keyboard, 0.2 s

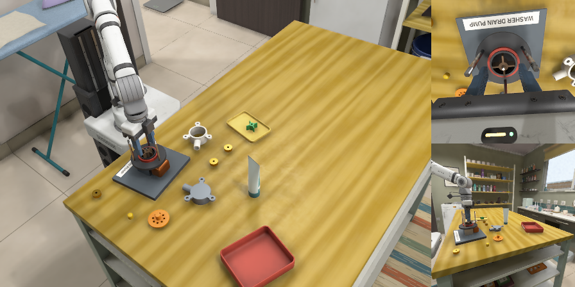R -293 905 931, 0 100 -1, 52 1 85, 53. Camera 1025, -5 70 71, 100 7 0

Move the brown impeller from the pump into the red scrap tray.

> f13
